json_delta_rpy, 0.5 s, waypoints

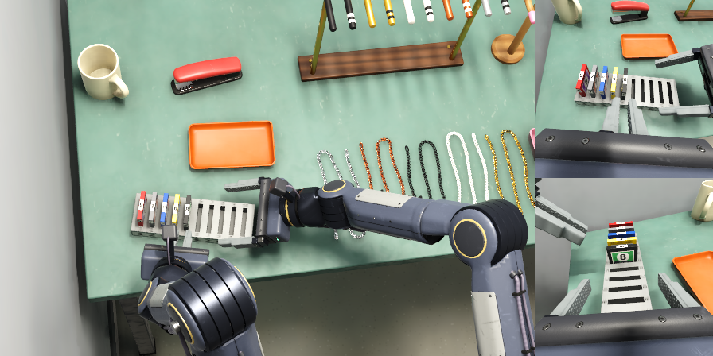R 498 259 62, 6 87 -49, 100 -7 0, 100. L 436 342 104, 73 -5 -68, -6 -100 0, 11. Camera -76 258 1624, 39 -4 -92, 2 -100 5

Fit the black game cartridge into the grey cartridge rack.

{"right": {"position": {"x": 3.1, "y": 11.1, "z": -42.6}, "rotation": {"roll": -0.1, "pitch": 0.1, "yaw": -0.4}}, "left": {"position": {"x": 23.7, "y": -2.9, "z": -20.9}, "rotation": {"roll": 0.0, "pitch": -0.4, "yaw": -0.5}}}
